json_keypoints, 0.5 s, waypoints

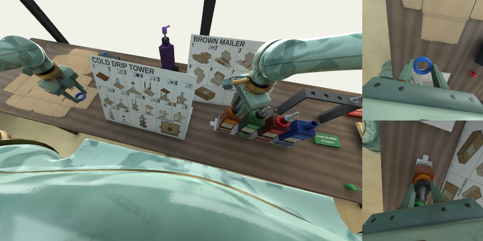R 402 -140 174, 0 0 -100, 90 43 0, 36. L 347 539 122, 0 -1 -100, 99 -11 0, 45. Base. Camera 121 14 566, 42 10 -90, 22 -97 0
{"right": {"points": [402.0, -140.2, 294.1, 377.0, -152.7, 174.1, 427.8, -128.2, 174.2]}, "left": {"points": [347.3, 540.2, 241.8, 379.5, 535.8, 121.8, 315.0, 543.0, 121.8]}, "base": [0.0, 0.0, 0.000]}

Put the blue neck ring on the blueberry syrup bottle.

{"right": {"points": [401.8, -140.8, 294.2, 371.2, -156.1, 174.2, 433.2, -126.0, 174.3]}, "left": {"points": [347.2, 539.0, 241.5, 377.8, 535.9, 121.4, 316.0, 542.2, 121.5]}}
